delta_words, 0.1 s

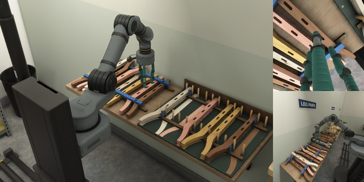R 4 1040 1569, 0 100 -1, 72 0 -69, 52. Base. Camera 1159, -3 57 82, 100 5 0

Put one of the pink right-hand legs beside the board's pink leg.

R left 28 away 25 tipaway 0 B500500500
